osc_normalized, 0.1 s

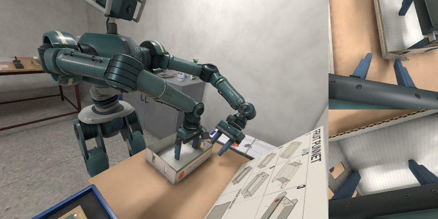R 421 108 844, 0 0 -100, -6 -100 0, 109. L 512 191 871, -22 -56 -79, -93 37 0, 51. Base. Camera 696 -374 1274, -61 68 -41, 72 69 9

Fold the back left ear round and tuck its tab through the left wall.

[0.000, 0.000, 0.000, 0.000, 0.000, 0.000, -1.00, -0.049, -0.007, -0.017, 0.004, -0.002, -0.024, 0.11, 0.000, 0.000, 0.000]
